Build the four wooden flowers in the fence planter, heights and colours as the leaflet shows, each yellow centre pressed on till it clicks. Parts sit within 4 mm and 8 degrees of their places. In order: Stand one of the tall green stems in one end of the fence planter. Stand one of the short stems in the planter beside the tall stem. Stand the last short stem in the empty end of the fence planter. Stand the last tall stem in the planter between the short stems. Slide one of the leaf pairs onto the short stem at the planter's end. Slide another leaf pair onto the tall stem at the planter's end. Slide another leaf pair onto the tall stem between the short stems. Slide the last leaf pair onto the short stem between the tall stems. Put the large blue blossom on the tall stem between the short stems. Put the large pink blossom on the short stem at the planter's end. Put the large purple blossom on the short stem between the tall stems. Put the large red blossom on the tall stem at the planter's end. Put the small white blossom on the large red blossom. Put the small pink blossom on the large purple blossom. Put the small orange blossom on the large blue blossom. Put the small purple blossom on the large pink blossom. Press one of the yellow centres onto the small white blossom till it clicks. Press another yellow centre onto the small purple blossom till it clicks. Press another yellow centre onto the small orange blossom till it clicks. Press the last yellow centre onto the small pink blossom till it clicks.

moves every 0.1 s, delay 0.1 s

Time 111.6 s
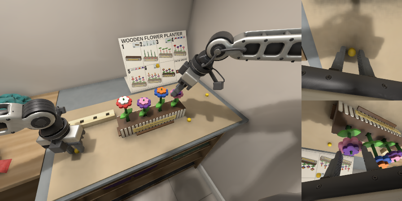C544 R522575346462590523448500415044e603513295 L427610300500600500599500512016e376527257 E487544

R500498500 L500498500
R501491501500501499500 L502491501
R504485502500502499500 L505483503
R513487508499504499500 L513474508
R525493516498506498490 L522467513e513483519
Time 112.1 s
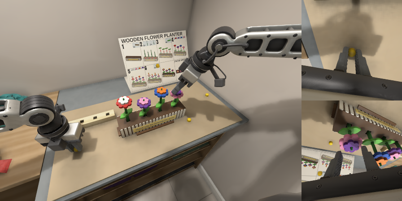C544 R523572347463590523447500415044e603512295 L428606301500600501599500512017e376526257 E487544

R535504523497509496500 L529462518
R543513527497512495500 L532459520
R546519529496515495500e501503500 L534458521
R547523529495517494500e497502504 L535458521
R547525529494518494500e493505509 L535459522
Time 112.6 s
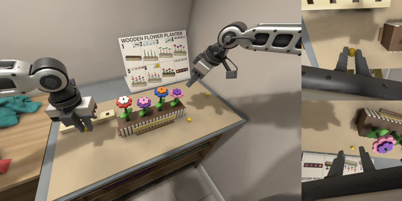C544 R542575359474594524431499427034e605514293 L443585310500600500599500512017e385516269 E487544

R546527528493518494500e491505510 L536460522
R545528527494516495500 L537462523
R543529526494515496500 L536465523
R537528522495513497500 L533472520
R529525518497510497500 L529481517
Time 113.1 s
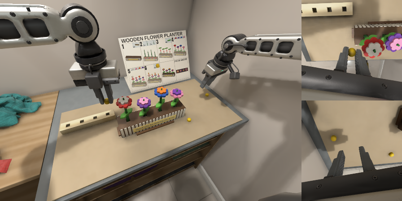C544 R568590374490598517412499453034e599518300 L463563322500600500599500512017e403506282 E487544

R519520513498506498500 L520494512e522495509
R511514508499504499500 L511504508
R504507503 L504505504
R501502501
hold
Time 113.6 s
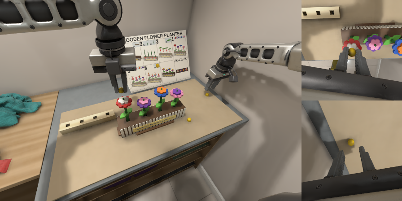C544 R577599380494599514407500463034e594523304 L473560328500600500599500512017e414504286 E487544

hold
L502505495
L503510490
L502510492
L501507497
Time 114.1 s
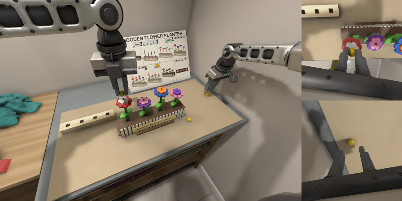C544 R577599380494599514407500463034e594523305 L473562326500600500599500512017e413504286 E487544

L500507500
L500507500
L500505500
hold
hold
